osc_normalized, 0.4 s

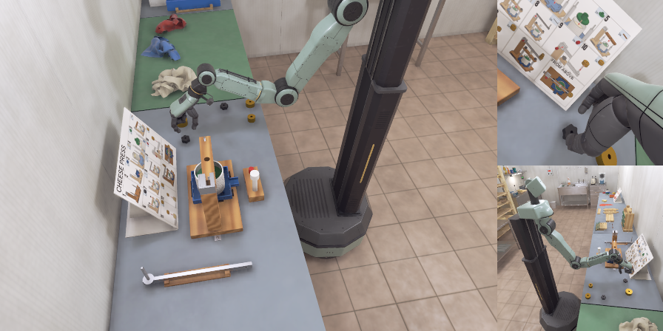R 711 105 952, -1 0 -100, 97 26 -1, 28, tips 20 23 148, 20 89 150, 8 52 88, -13 48 79. Base. Camera 436 1217 1969, 1 -66 -75, -100 2 -3

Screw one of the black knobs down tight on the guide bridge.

[0.086, -0.113, -0.247, 0.000, 0.000, 0.000, 0.47, 0.000, 0.000, 0.000, 0.000, 0.000, 0.000, 0.000, 0.000, 0.000, 0.000, 0.000, 0.000, 0.000, 0.000, 0.000]
